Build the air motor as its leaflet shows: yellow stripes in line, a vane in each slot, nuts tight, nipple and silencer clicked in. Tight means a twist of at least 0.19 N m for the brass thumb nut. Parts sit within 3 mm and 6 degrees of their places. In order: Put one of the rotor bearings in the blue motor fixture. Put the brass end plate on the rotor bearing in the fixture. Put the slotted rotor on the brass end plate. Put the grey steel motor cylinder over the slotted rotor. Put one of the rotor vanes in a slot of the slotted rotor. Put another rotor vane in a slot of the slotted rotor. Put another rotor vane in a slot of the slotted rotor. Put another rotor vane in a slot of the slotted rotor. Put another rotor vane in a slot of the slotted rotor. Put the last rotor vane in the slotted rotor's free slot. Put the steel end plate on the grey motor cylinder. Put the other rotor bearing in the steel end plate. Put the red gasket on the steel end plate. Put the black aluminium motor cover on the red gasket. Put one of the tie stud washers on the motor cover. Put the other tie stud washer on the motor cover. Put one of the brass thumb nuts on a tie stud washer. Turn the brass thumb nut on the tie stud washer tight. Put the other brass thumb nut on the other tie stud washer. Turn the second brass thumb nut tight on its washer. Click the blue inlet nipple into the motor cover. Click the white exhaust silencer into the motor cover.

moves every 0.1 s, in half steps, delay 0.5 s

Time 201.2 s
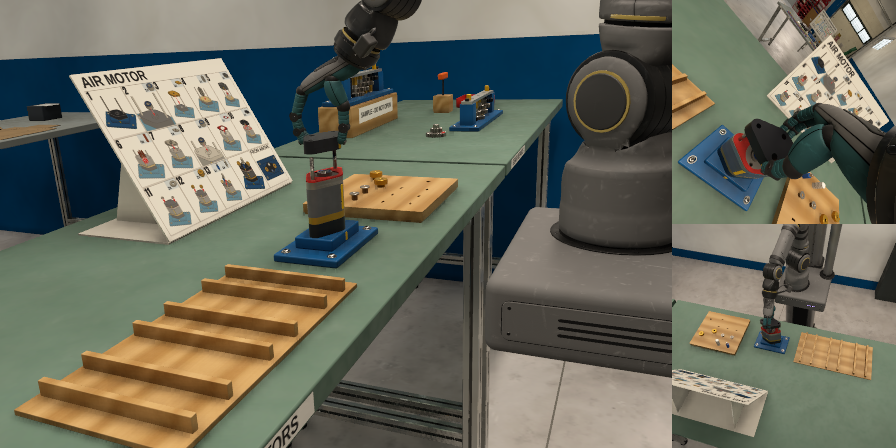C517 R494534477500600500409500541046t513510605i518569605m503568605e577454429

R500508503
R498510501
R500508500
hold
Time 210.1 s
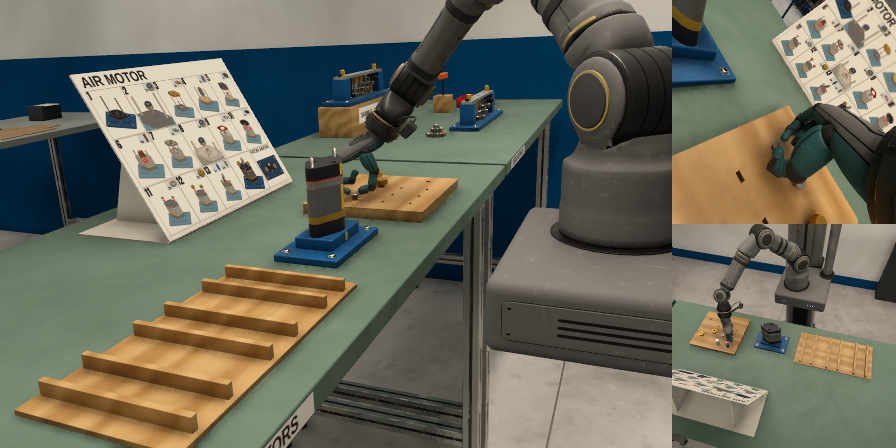C517 R505569526499600500400499508006t515525590i516550592m505537560e565475474

R499474498
R497448492500502500500i501495498m500501498
R490418467500506500500
R483400440500510500500
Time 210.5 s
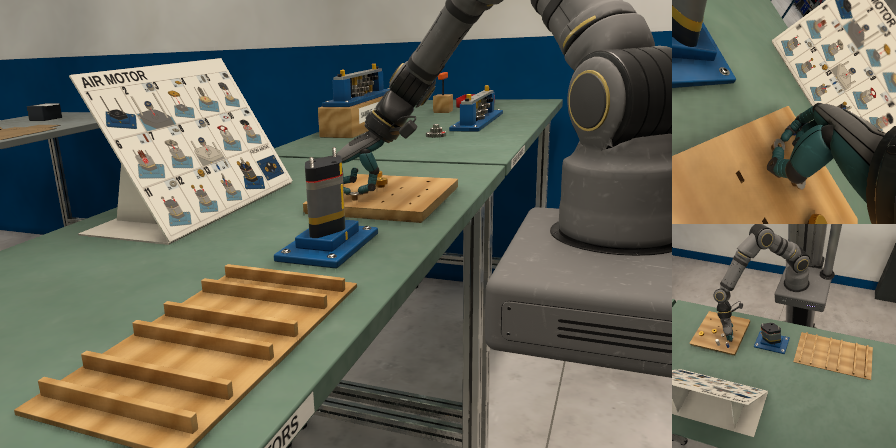C517 R505569526499600500400499508006t515525591i515550592m505537557e565475474

R476396411500514500500
R470400390499518498500
R466406378499522498500
R463412370499524498500
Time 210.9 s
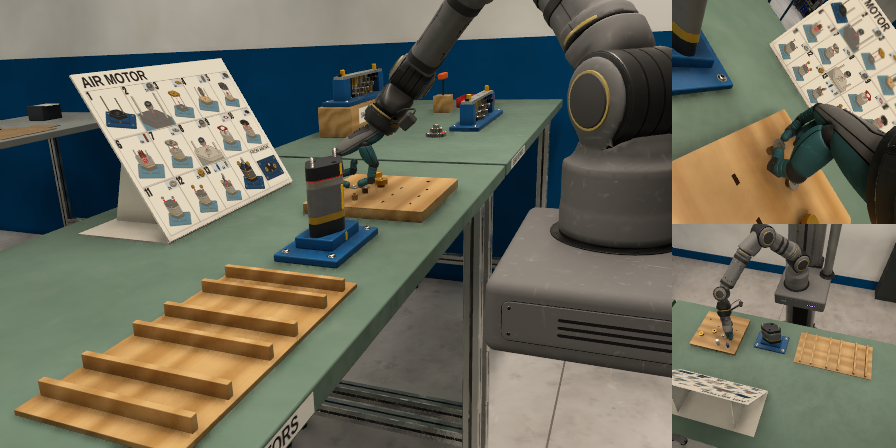C517 R505562525499600500400499509006t515525591i515550592m505538554e565471471

R463428363499524498500
R459446356500524500500
R460468353500526500500
R461486357498524501500
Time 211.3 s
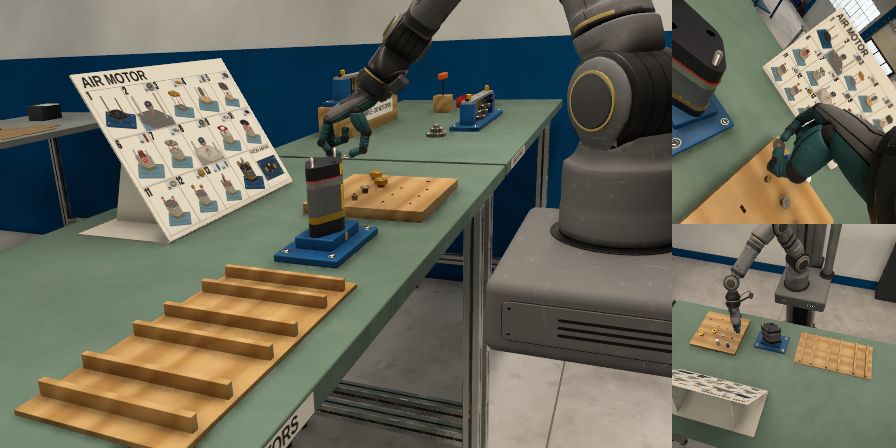C517 R500546509499600500402499518006t515525591i515550592m505538554e568460453

R468506387498520501500
R477520420498514501500
R486520455
hold
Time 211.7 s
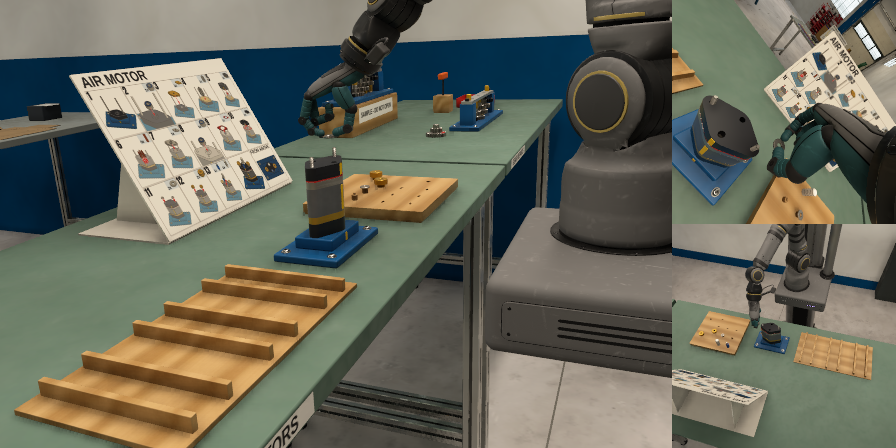C517 R494536483500600501406500534006t515525591i515550592m505538554e574455435

hold
R497502500
hold
hold
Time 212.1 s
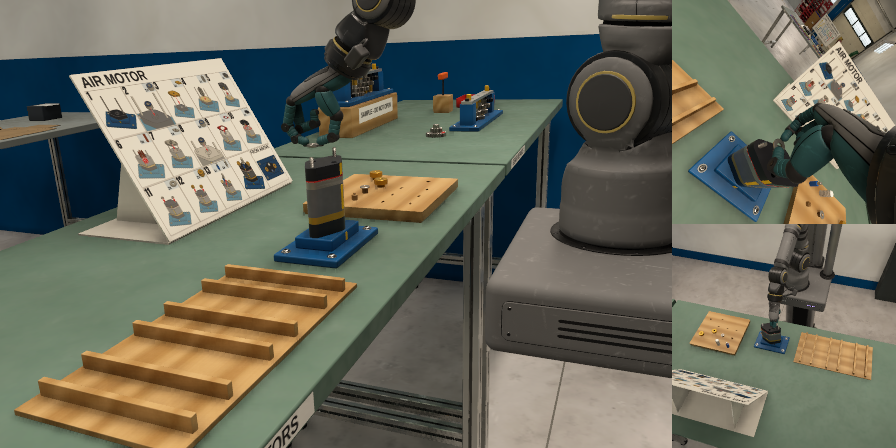C517 R490538470500600500409500541006t515525591i515550592m505538554e576454429

hold
hold
hold
R501500504
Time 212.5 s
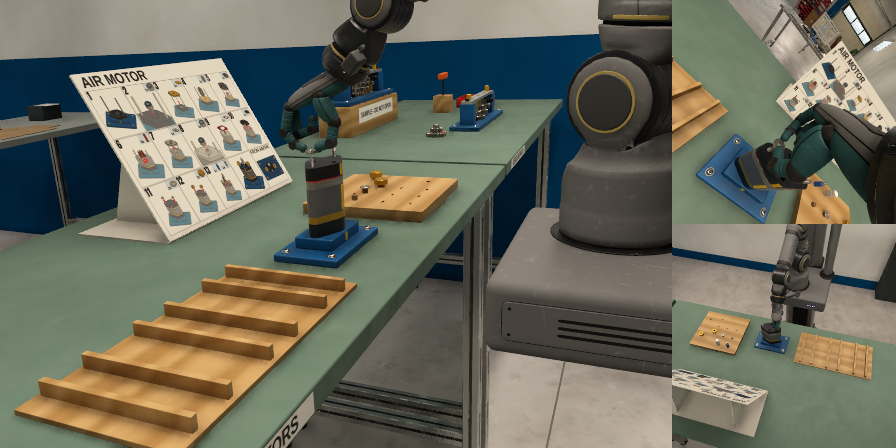C517 R490539469500600500409500541006t515525591i515550592m505538554e576454429

hold
hold
hold
hold
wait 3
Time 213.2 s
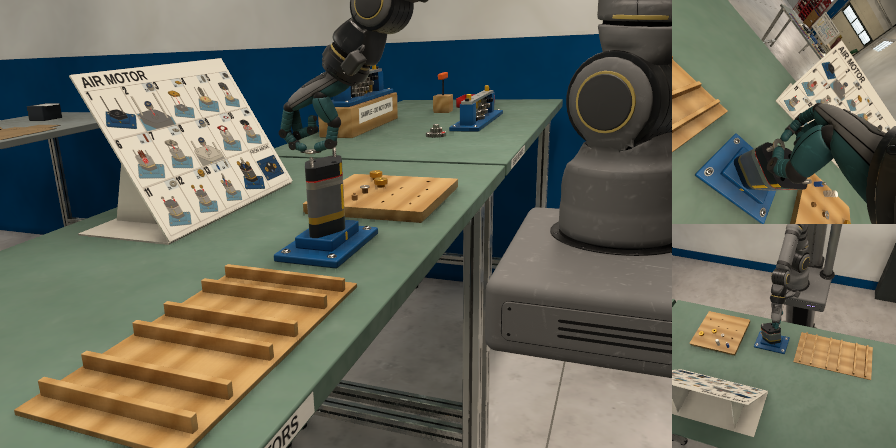C517 R490539470500600500409500541006t515525591i515550592m505538554e576454429

R500504500494500502500
R502506499491500504500
R502506499
R500506500
R500506500498500501500
R498506501
R498508501
R498508501
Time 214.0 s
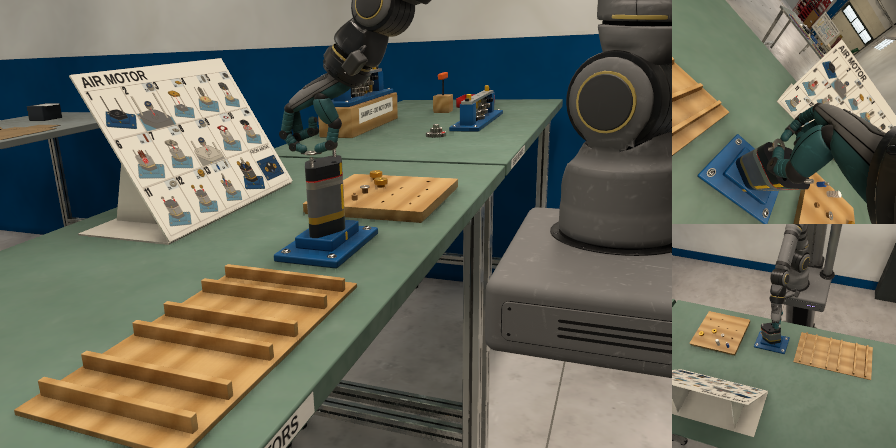C517 R490539469498600497409500541006t515525591i515550592m505538554e576454430

hold
hold
hold
R501500502
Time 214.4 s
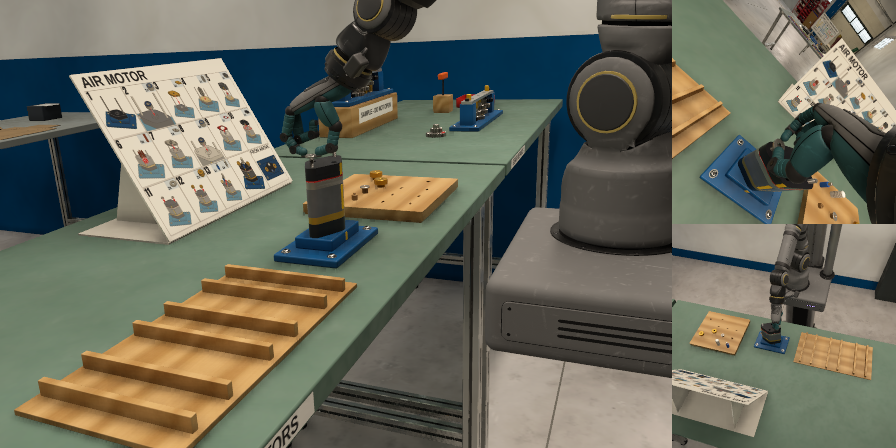C517 R490540469498600496409499541006t515525591i515550592m505538554e576454430

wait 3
R500510500
R500518500
hold
hold
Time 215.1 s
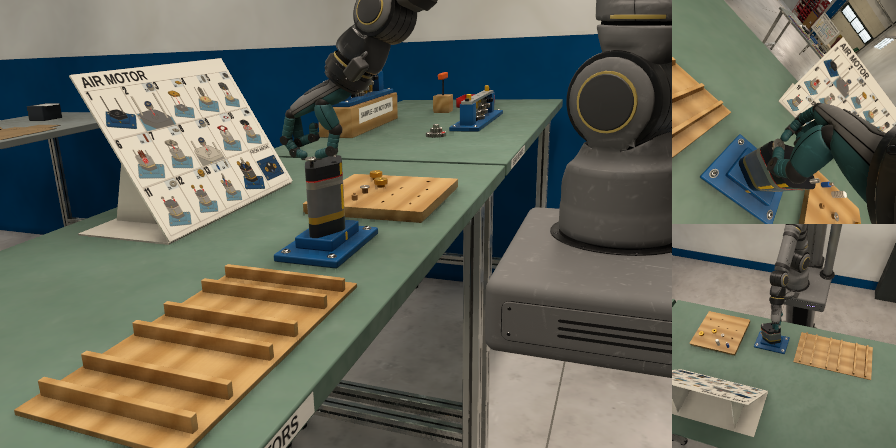C517 R490541469498600496409499541006t515525590i515550592m505538554e575454431

R500504500
hold
hold
hold
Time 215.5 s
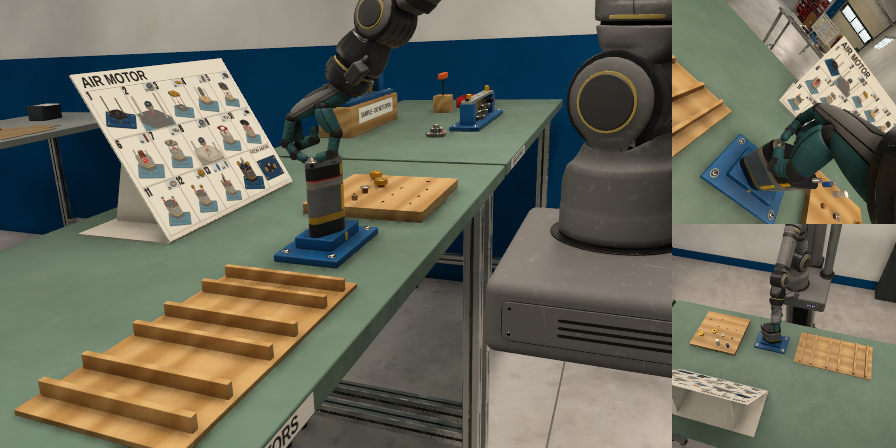C517 R490543469498600496409499541006t515525590i515550592m505538554e575455432

Rt500502500i501497499
R498498501t501500500i500499500
R498496501t500499500i500501500
R500490503t500498500i500502500
R504468512500504500500t500497500i500503500
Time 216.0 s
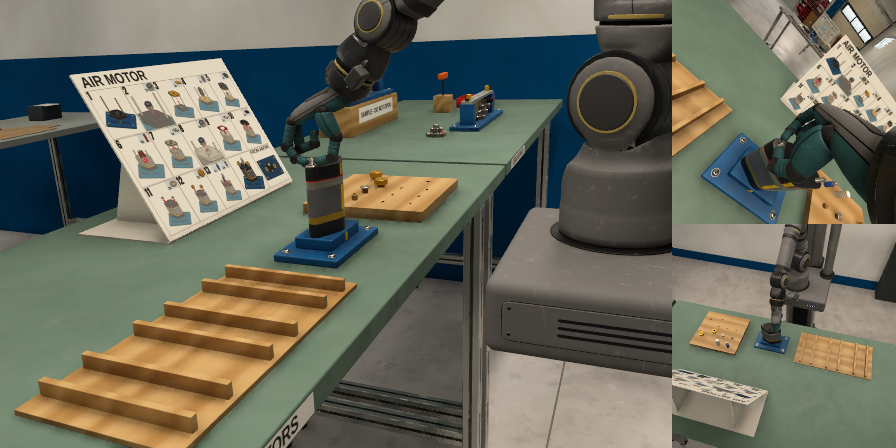C517 R490543469498600496409499541006t515525590i515550592m505538554e574455432

R509448528500508500500t499493500i499508499m500499503
R523452570500518500500i499508499m500500505
R535470614502528499500t499497500m500500505
R546496648502538499500i499503500m500500505
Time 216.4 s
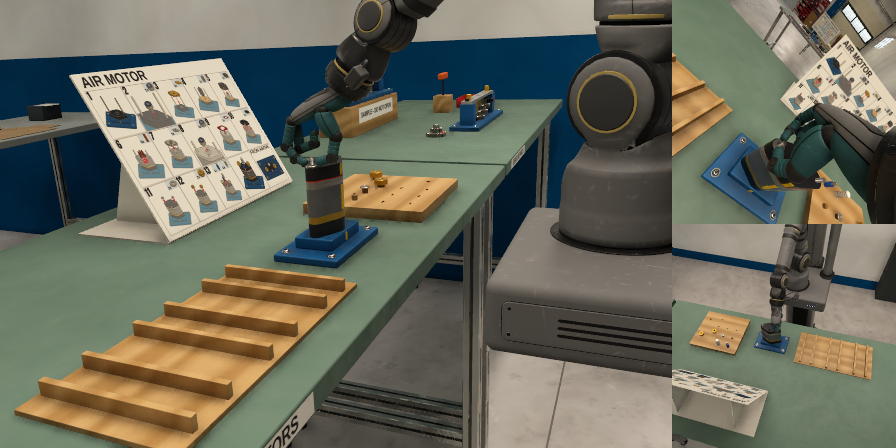C517 R490543469498600496409500541007t515525590i515550592m505538554e574455432

R549518663503542498500m500499504
R552542663503542498500
R550560660502540496500
R550574657502540496500
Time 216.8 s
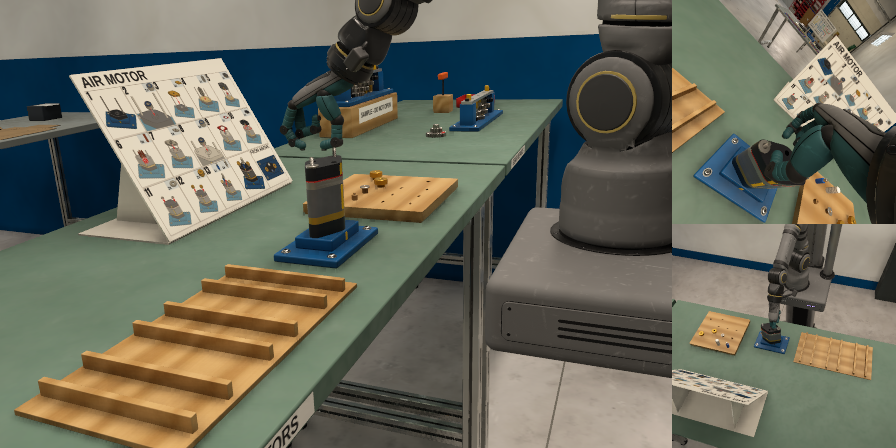C517 R492537475497600496411499546017t514518590i515558592m505537557e576454431

R549578656503540498500
R549580653503540498500
R546582645505538496500
R535580611503528498500
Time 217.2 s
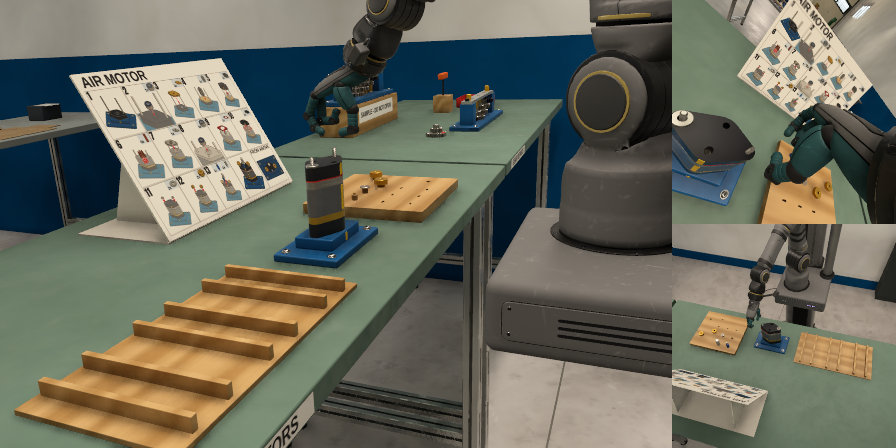C517 R500541504498600498426500567017t514519591i514560592m505536562e571456441

R522576573503518498500
R513554538503510500500
R505530516
hold
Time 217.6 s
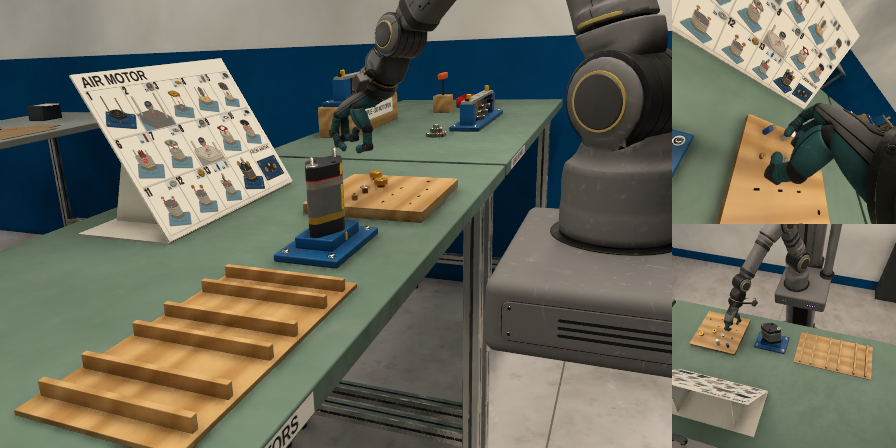C517 R507552526499600498440501580017t514519591i514560592m505536562e563462456

hold
hold
hold
hold
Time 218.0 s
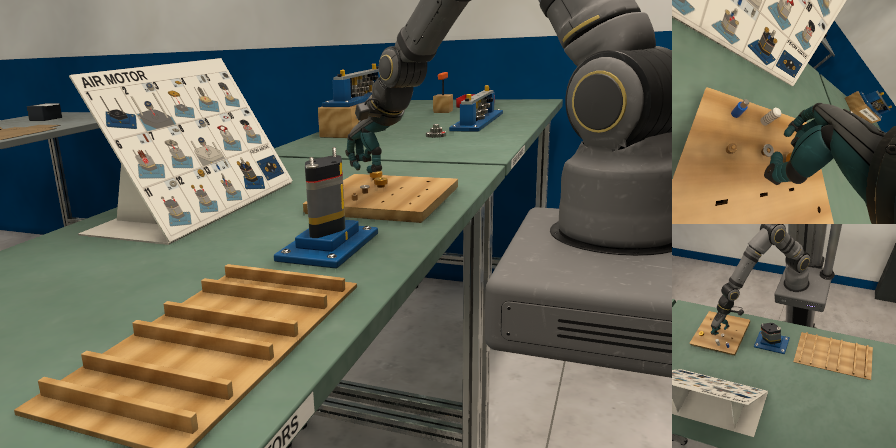C517 R511563538500600499449501586017t514519591i514560592m505536562e559468464

hold
R499498498
hold
hold
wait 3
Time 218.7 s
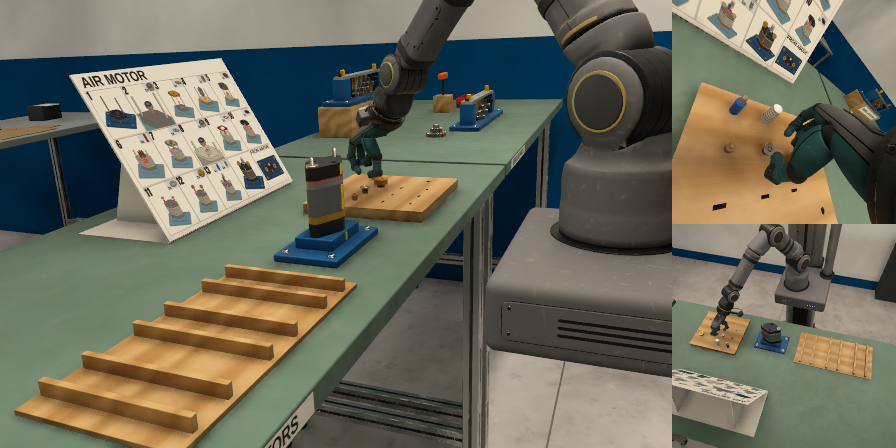C517 R511564538500600500449500586017t514519591i514560592m505536562e559468464

hold
R500512500
R500524500500500497500
R500532500
R498530501
R500522500
hold
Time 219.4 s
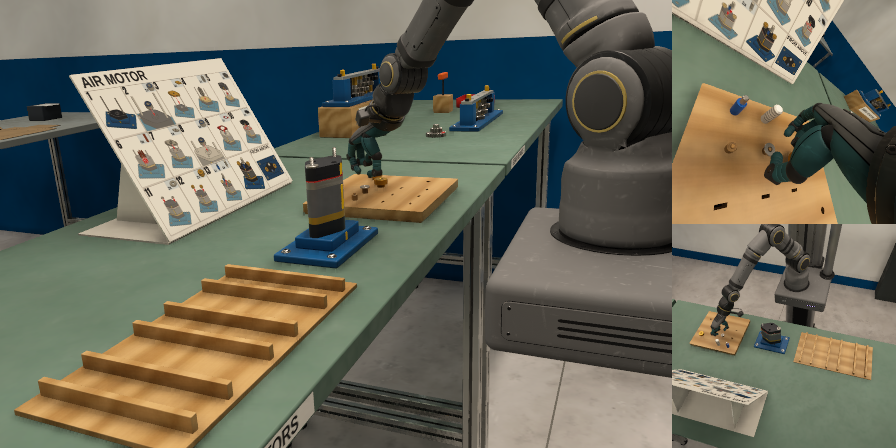C517 R511564538500600500449500586017t514519591i514560592m505536562e558468464

hold
hold
hold
Rt500503500i500497500
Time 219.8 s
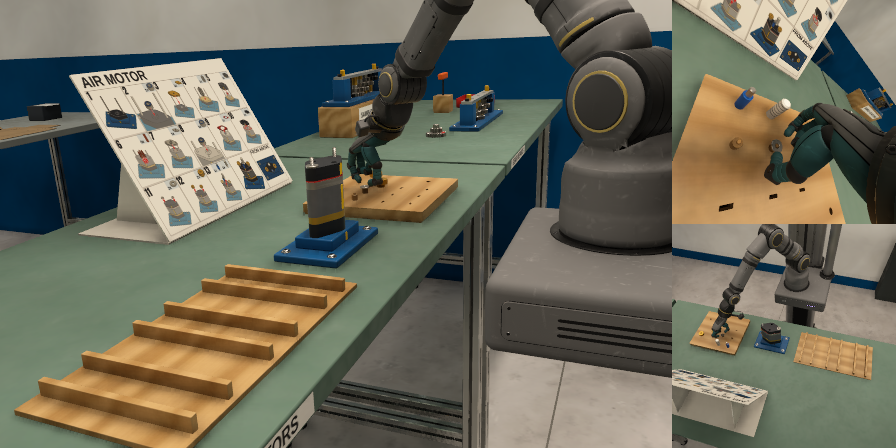C517 R511569538501600500449500586017t514519591i514560592m505536562e557470465

Rt501505500i501495500
Ri501495500
Ri501495500
Rt500502500i500495500
Ri500495500
Rt500502500i501495500
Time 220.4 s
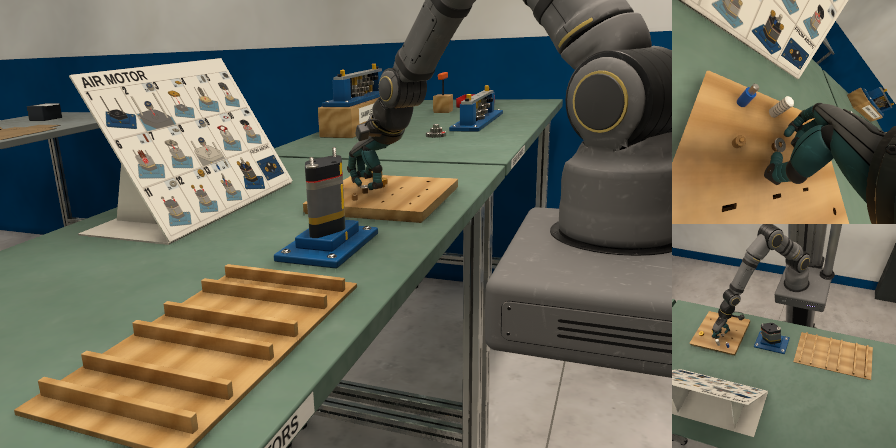C517 R511569538501600500449500586015t514520591i514558592m505536562e556471466

Rt500503500i501495500
Rt500500499i500499499
Rt500502498i500497497m500500498
Rm500500497
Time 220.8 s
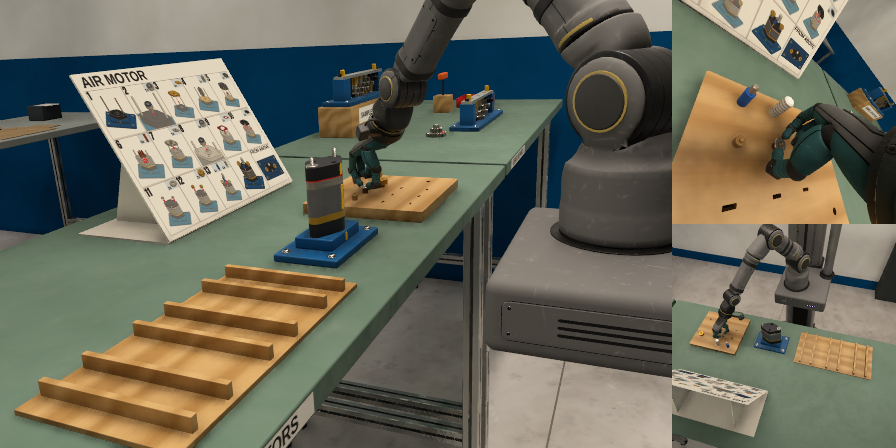C517 R511569538501600500449500586007t515524591i515552592m505536562e556471466

Rt501504499i501496499
Rm500500497
Rt500503499m500500497
hold
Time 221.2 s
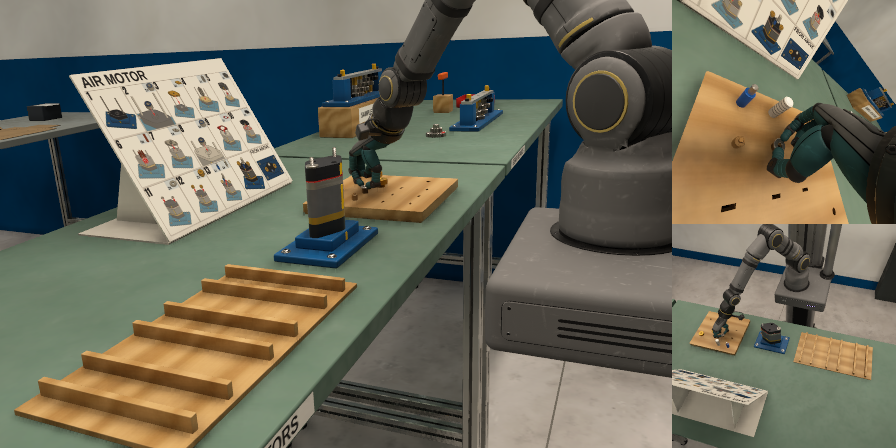C517 R511569538501600500449500586006t515525591i515550592m505536562e556471466

hold
R499476498m500500498
R497450492500498500500
R492418476500492500500
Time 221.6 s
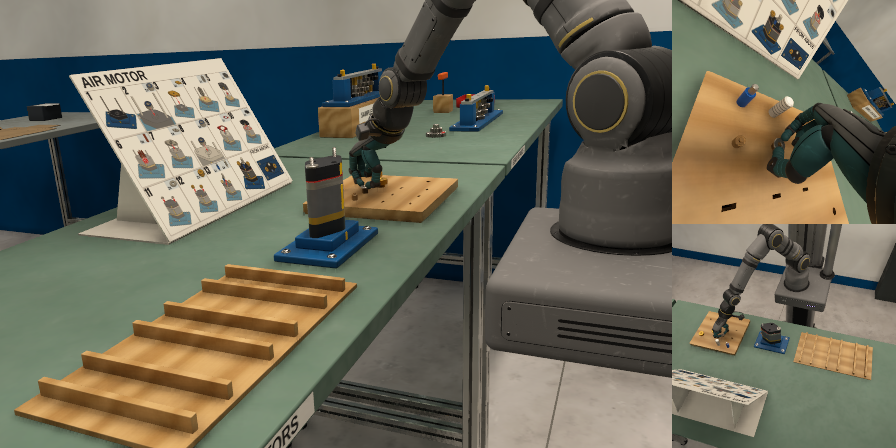C517 R511569538501600500449500586005t515525590i515550592m505537558e557470466

R488400454500484500500
R480392427498474501500i500496498m500501499
R475394406498468501500
R471398392500462500500
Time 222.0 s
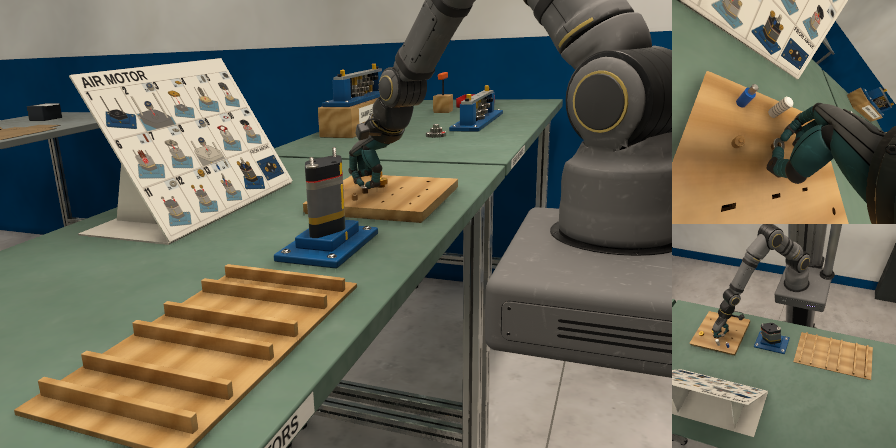C517 R511566537501600500449500586005t515525590i516550592m505537556e557469464

R470408383500458500500
R467426372499456498500
R465448364499452498500
R462472359499450498500
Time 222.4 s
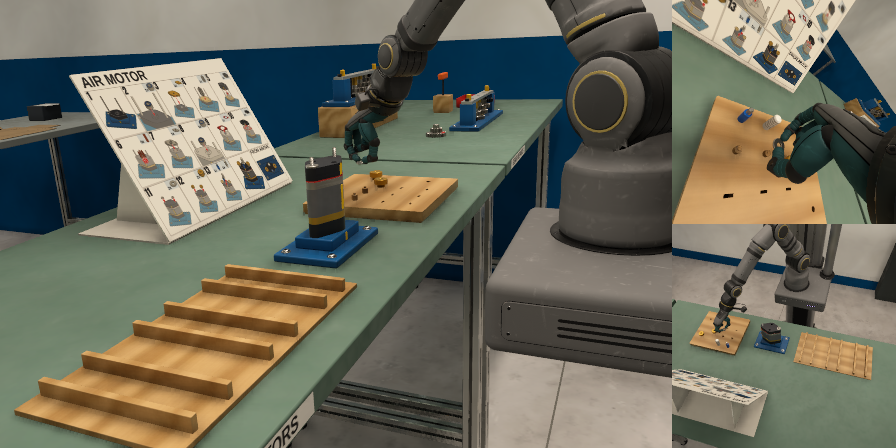C517 R509552530500600500441500581006t515525591i515550592m505537555e565461454

R464490365497452500500
R471510392497462500500
R480524427498474501500
R488524461
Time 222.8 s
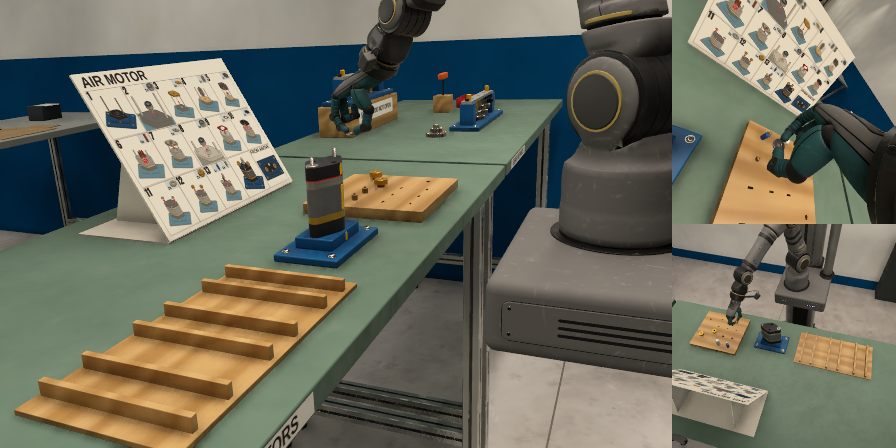C517 R504538511500600501425500566006t515525591i515550592m505538554e572456441

R495514484
hold
R499502498497498500500
hold
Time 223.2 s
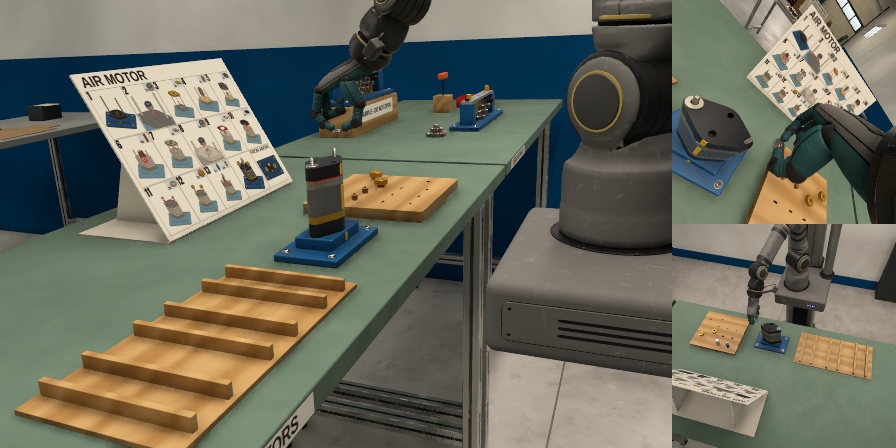C517 R499536490500600501411500545006t515525591i515550592m505538554e575455433

hold
R500500503500500500500
hold
hold
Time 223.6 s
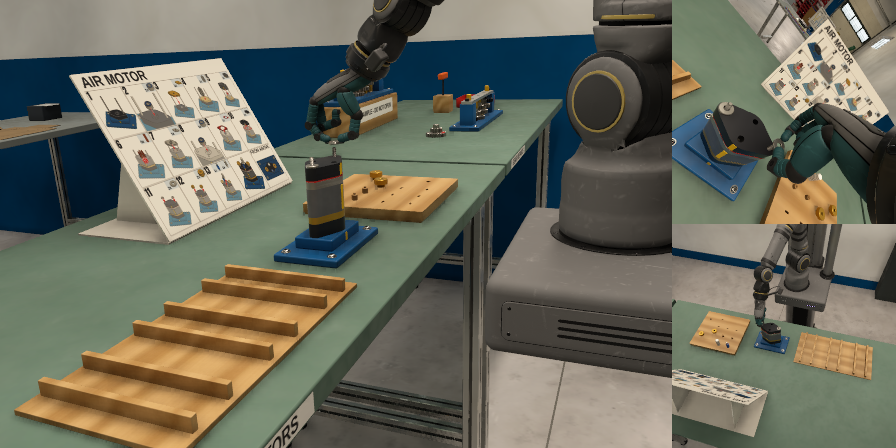C517 R498539487500600500409500542006t515525591i515550592m505538554e575455433

hold
hold
R498500501497500502500
R500502503495500504500
R500504503496500505500
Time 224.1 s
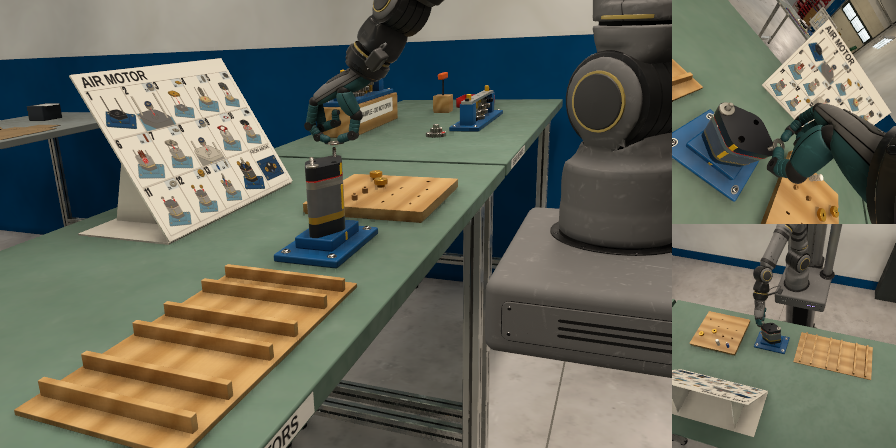C517 R498539487500600500409500541006t515525591i515550592m505538554e575455434

R500506503
R498506501498500501500
R498506501
R498506501
R500508500
hold
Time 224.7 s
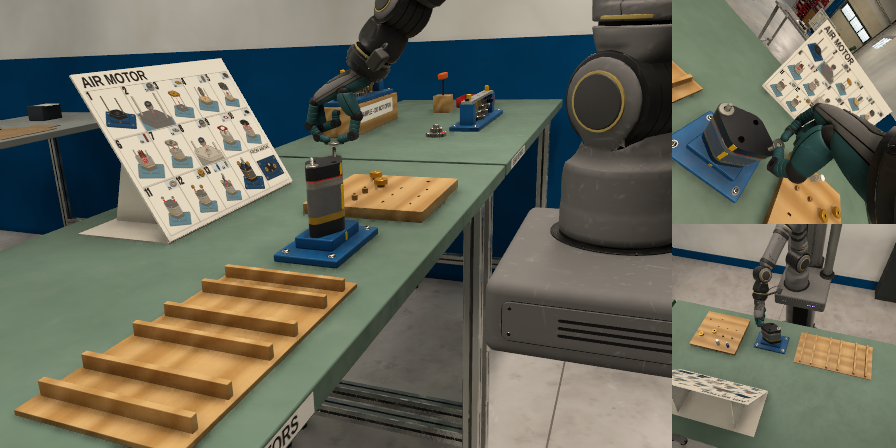C517 R498539487498600498409499541006t515525591i515550592m505538554e575455434

R500504500
hold
hold
hold
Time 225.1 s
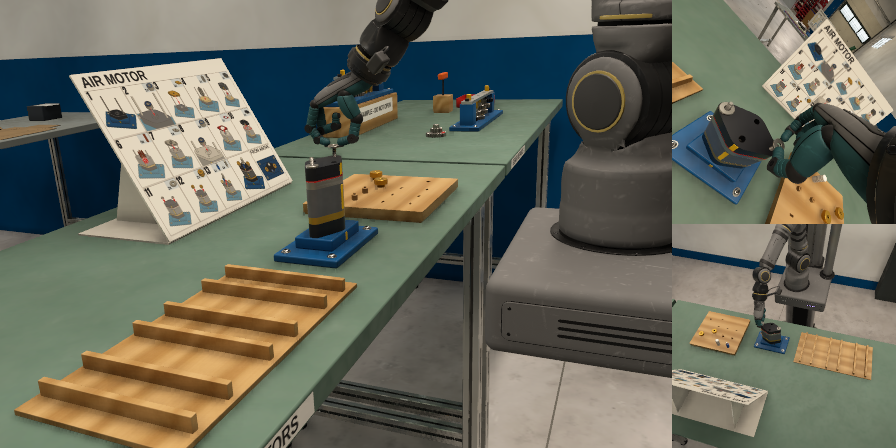C517 R498541487498600497409499541006t515525591i515550592m505538554e574455435

R498508501
R500516503
R501516502
R501510502
hold
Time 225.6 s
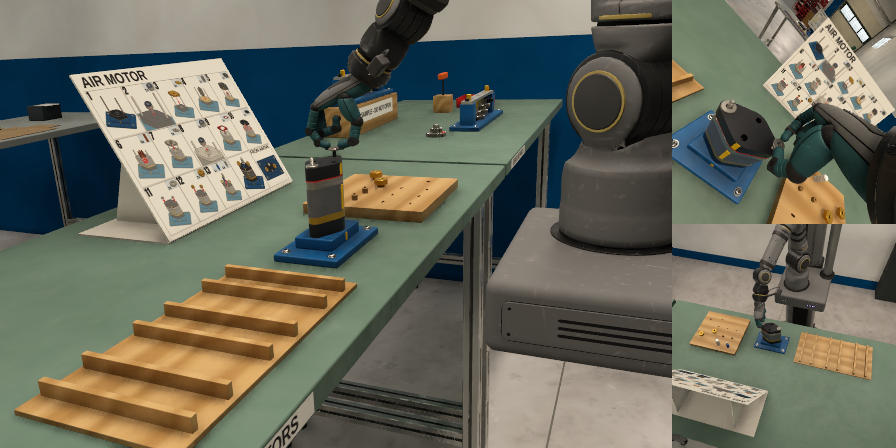C517 R498541487498600497409499541006t515525591i515550592m505538554e574455435

Ri501495497
hold
hold
R498500501t500502500i501498499
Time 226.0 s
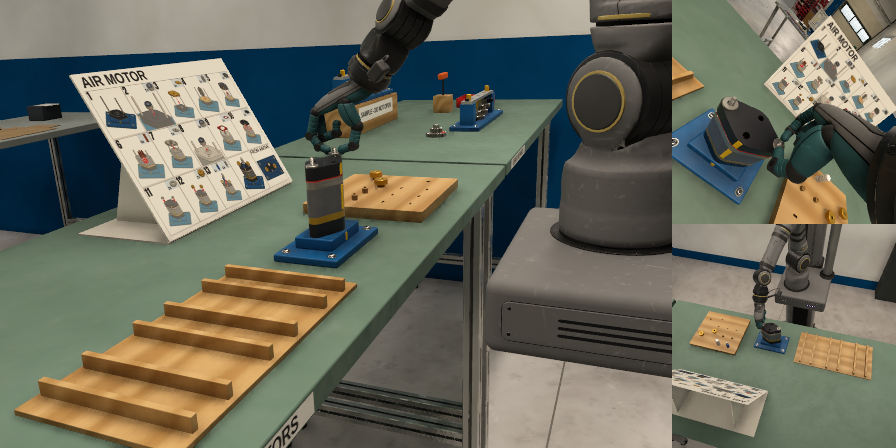C517 R498543487498600497409499541006t515525591i515550592m505538554e573455436

R498498501t500500499i500500501
Rt500499500i500501500
R500492503t500498500i499502500
R502472509t500497500i500504499
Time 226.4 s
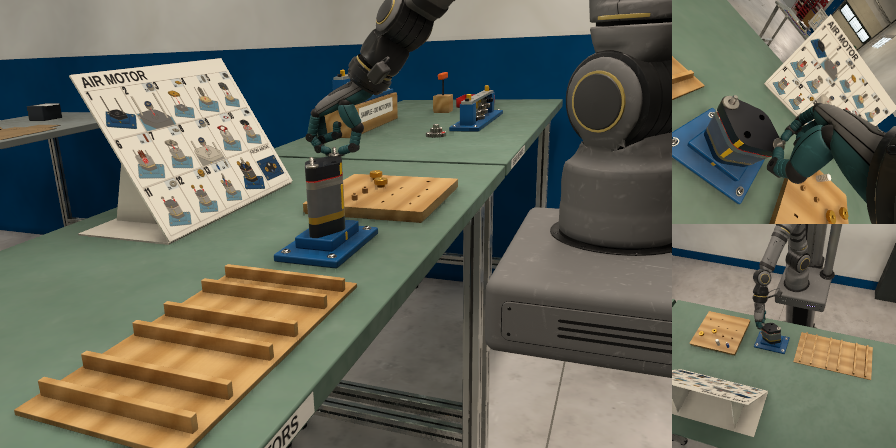C517 R498543487498600497409499541006t515525591i515550592m505538554e573455436

R507450522t499492500i499510500m500499504
R521450562t498490500i498512500m500500505
R537466602502500499500t499494500m500500505
R546492635m500500504
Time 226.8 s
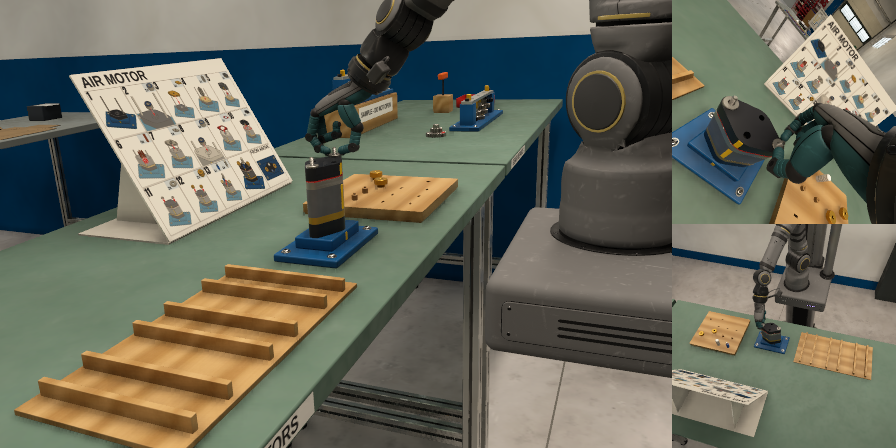C517 R498543487498600497409499541008t515524591i515551592m505538554e573455436

R551514649i500502499m500499503
R553538650502500499500e482528603
R552558646503500498500
R551574642m500500501
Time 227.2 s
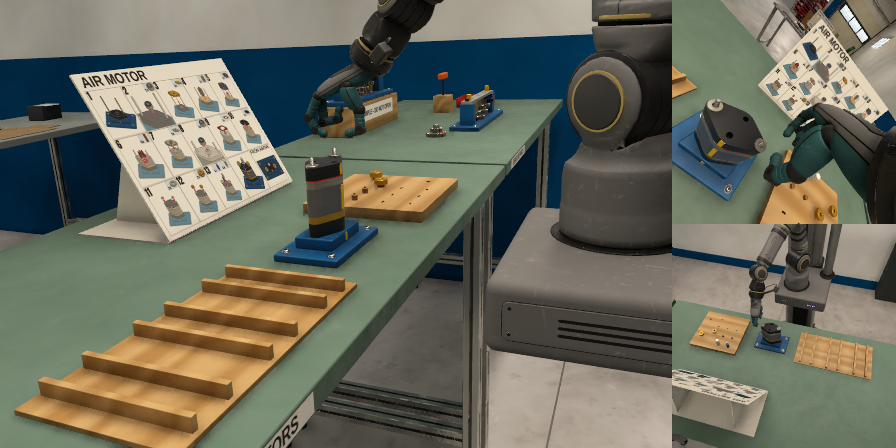C517 R500536494498600498409499541022t514515591i514562592m505537559e574455436

R549582638
R548586634504502499500
R543588625
R534584592
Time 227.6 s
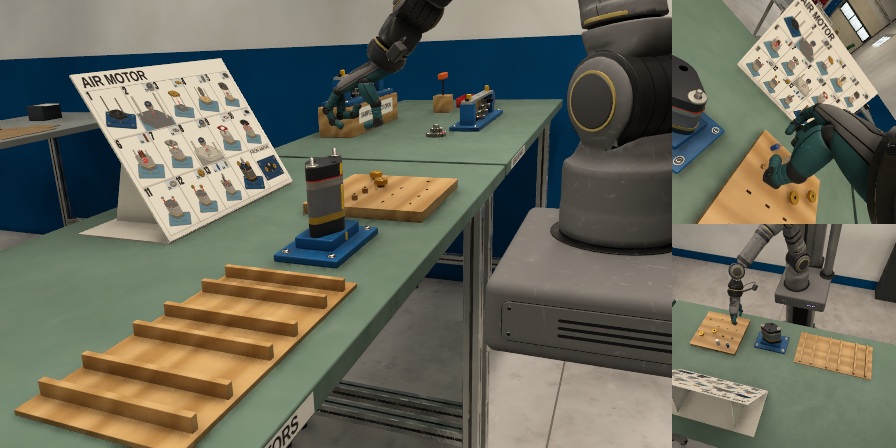C517 R509542521499600498409500541022t514515591i514564591m505536562e571459452

R522576559502500499500
R509552528
R503528510
hold
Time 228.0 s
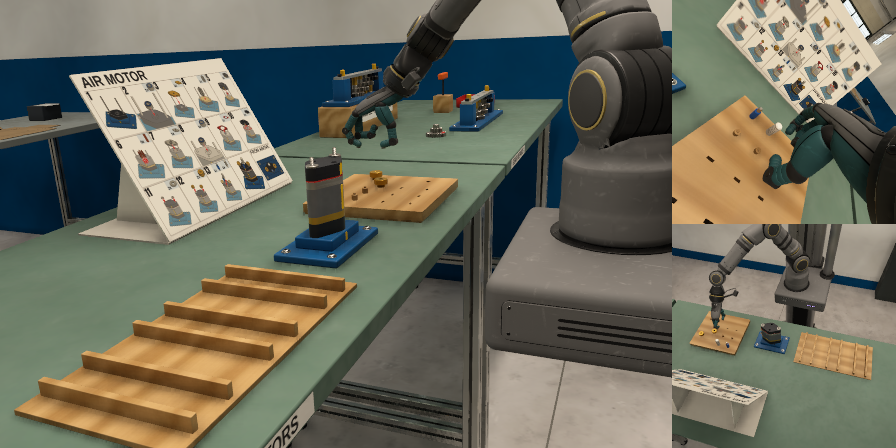C517 R517556542500600499409500541022t514515591i514564591m505536562e570469470

hold
hold
hold
hold
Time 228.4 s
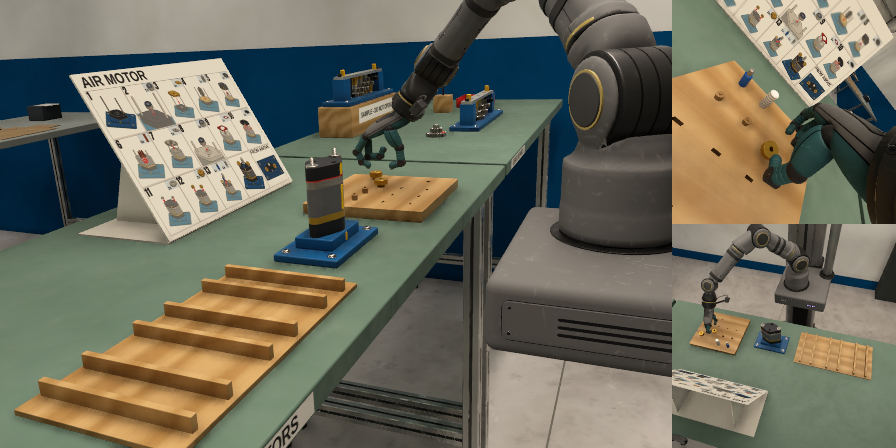C517 R519564548500600499409500541022t514515591i514564591m505536562e570477478

hold
R498512501
R498522501
R498530501
R498530501
R498522501
hold
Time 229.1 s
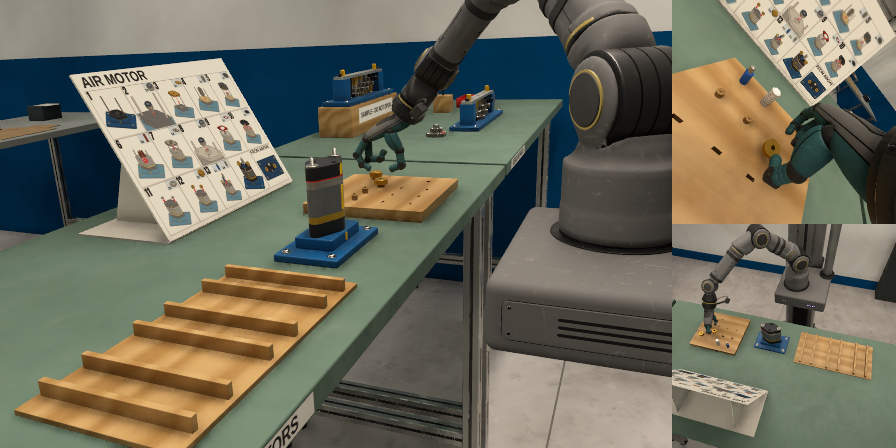C517 R519564548500600500409500541022t514515591i514564591m505536562e570477478

R500504500
hold
hold
hold
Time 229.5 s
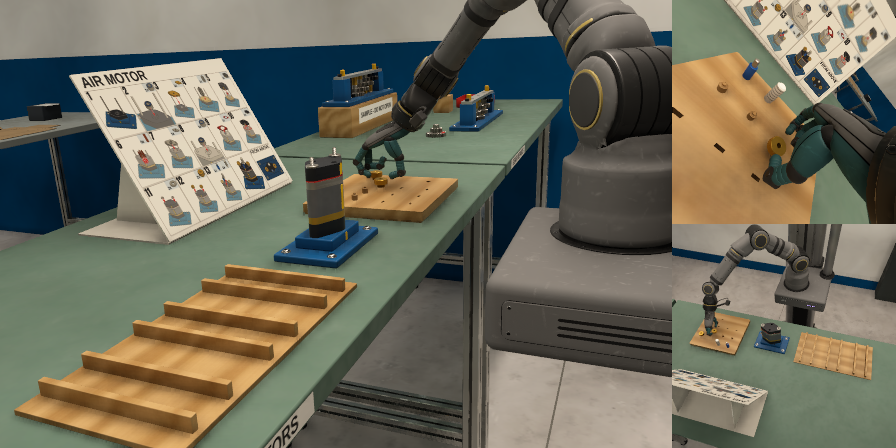C517 R519569548500600500409500541022t514515591i514564591m505536562e570479480

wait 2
Rt500506500i500495500
Rt501511500i501489501
Rt501511500i501489501
Rt501508500i501495500
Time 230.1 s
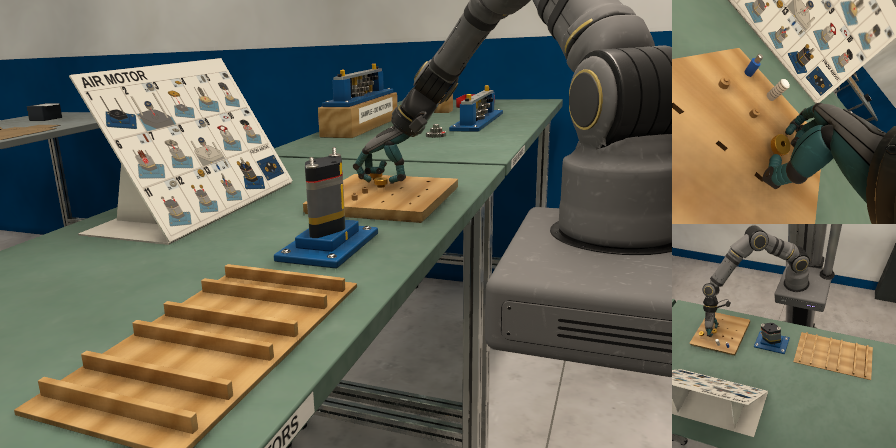C517 R519569548500600500409500541022t514515591i514564591m505536562e570479480

Rt499497499i500499498
Rt500498498i501496497m500500498
Rt500501497i501492496m500500497
Rt500504498
Rt501508498i501493498m500500497
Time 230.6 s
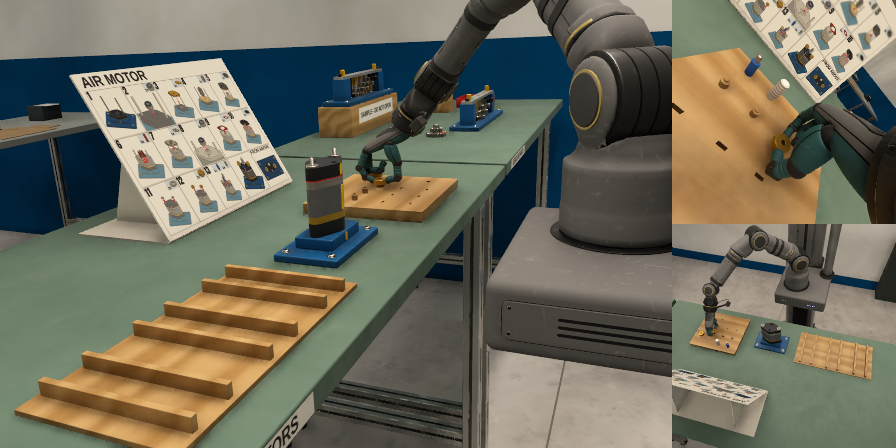C517 R519569548500600500409500541010t514523591i514556593m505536562e570479480

Ri501493498m500500497
Ri501492498
Rm500500497
hold
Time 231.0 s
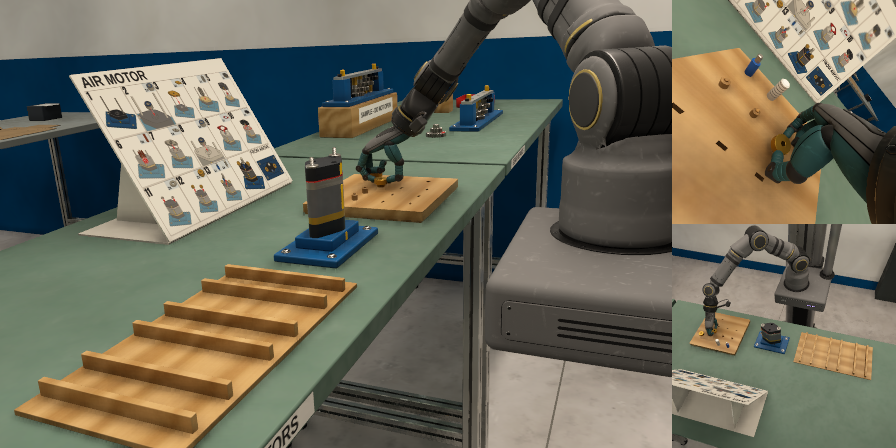C517 R519570548500600500409500541011t514521590i515554591m505536560e570479480

hold
R499474498500498500500m500500498
R496446491500492500500
R487416470502470499500
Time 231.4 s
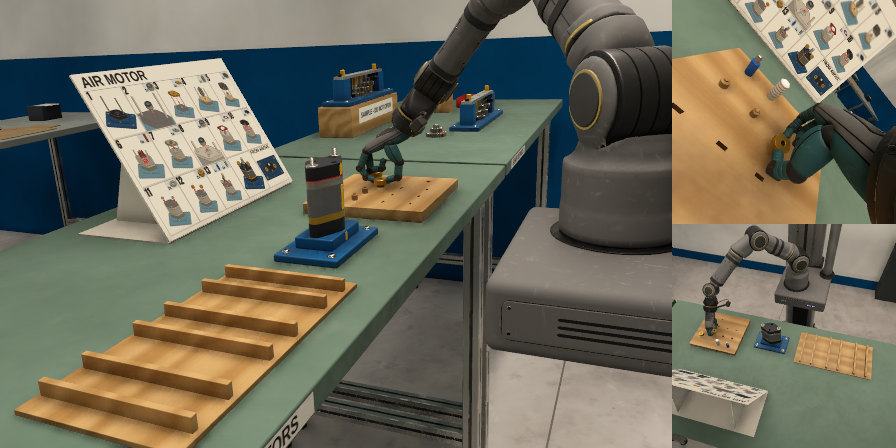C517 R519569548500600500409500541011t514522591i514554592m506536557e570479480

R477404440500444500500
R465408406500412500500m500501499
R457420382500388500500
R452432366500372500500
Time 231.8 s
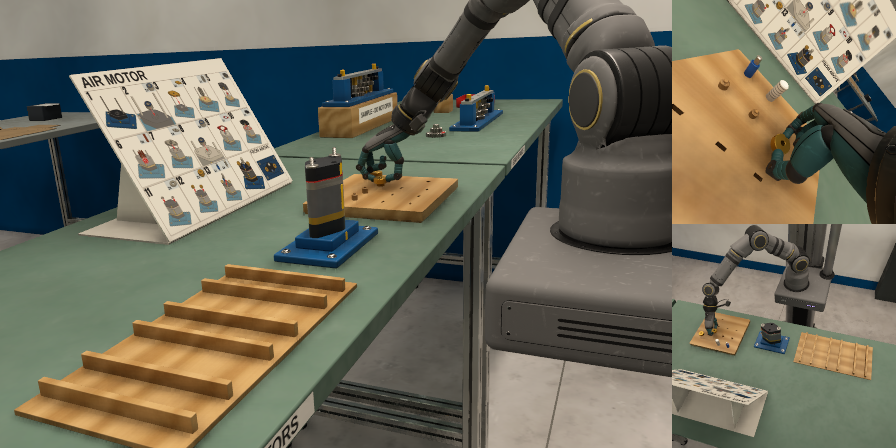C517 R518566548500600500408500540010t514522591i514554592m506536554e570478479

R449438358497366500500
R448438357497362500500
R449440356497362500500
R449442356497362500500
